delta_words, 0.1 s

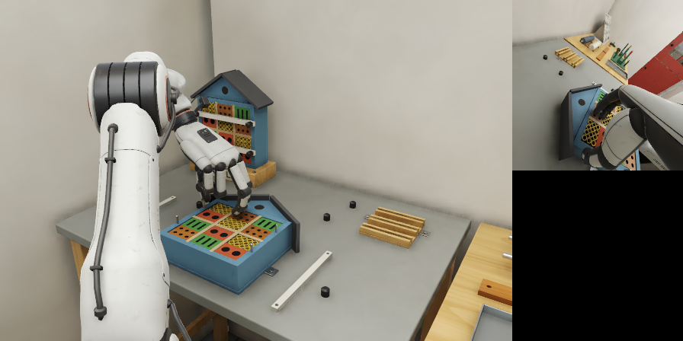R -89 472 933, 1 100 0, 81 -1 -59, 80, tips 21 15 176, 34 117 178, 9 117 178, -14 57 92, -30 56 82. Base. Camera 1384, -1 39 92, 100 2 0

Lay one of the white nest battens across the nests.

R left 1 up 10 away 1 open 1t500500500i500500500m500500500r500500501l500500502 B500500500
